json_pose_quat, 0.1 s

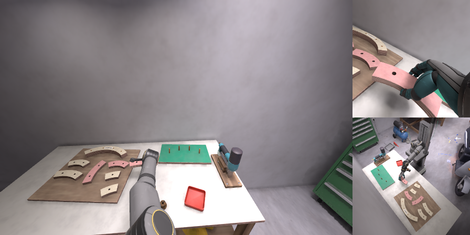R 572 314 110, 11 37 -92, 99 -7 9, 37, tips 13 16 104, 18 66 105, 3 66 105. Base. Camera 31 153 670, 90 -6 -44, -7 -100 0
{"arm": {"position": [0.572, 0.314, 0.110], "rotation": [0.098, -0.711, -0.676, -0.168], "gripper": 0.037, "thumb": [0.013, 0.016, 0.104], "index": [0.018, 0.066, 0.105], "middle": [0.003, 0.066, 0.105]}, "base": [0.000, 0.000, 0.000]}

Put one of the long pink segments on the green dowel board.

{"arm": {"position": [0.598, 0.260, 0.111], "rotation": [0.094, -0.731, -0.654, -0.169], "gripper": 0.023, "thumb": [0.016, 0.045, 0.094], "index": [0.017, 0.046, 0.100], "middle": [0.003, 0.056, 0.103]}}
